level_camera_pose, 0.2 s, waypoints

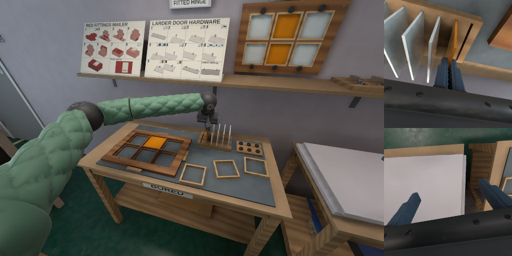R 596 281 276, 0 100 0, -99 0 10, 110. L 92 451 704, 9 94 33, -96 0 27, 3. Base. Head 6 32. Camera 567, 0 54 84, 100 0 0
R649570319500600500401500510110 L523613426509594533404500527003 B500500500 E500500

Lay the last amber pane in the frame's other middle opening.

L523612426509594533404500527000
